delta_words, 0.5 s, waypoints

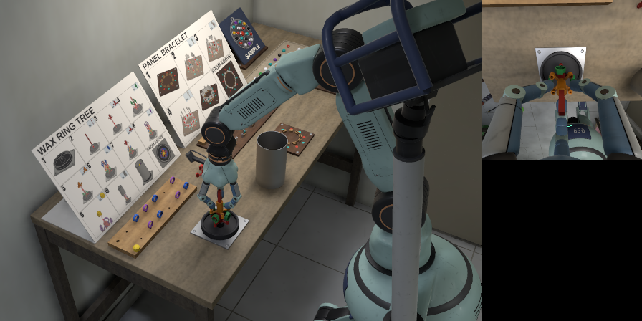R -45 1083 1097, -1 100 1, 87 1 50, 30, tips 0 -23 146, 20 11 147, -19 12 146. Base. Camera 1186, 1 65 76, 100 -1 0

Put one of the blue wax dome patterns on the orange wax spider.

R left 5 up 59 ccw 2 close 7t500504500i496498500m503498500
